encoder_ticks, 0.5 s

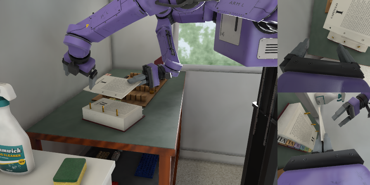R joints 92 33 43 122 -52 80 8, 500 -44 157, 88 43 -21, 14 18 97, 8. L joints 107 12 37 55 13 -50 76, 688 52 208, 21 -62 -76, -87 24 -44, 94. Torso joints 818. Base. Camera 464 862 436, 1 -94 -34, -100 0 -1
3090,2428,2541,3433,1455,2962,2144,8,3262,2183,2471,2675,2200,1480,2916,94,818,0,0,2048

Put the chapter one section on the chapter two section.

3052,2419,2528,3393,1358,2951,2196,0,3262,2183,2471,2676,2200,1480,2916,94,818,0,0,2048
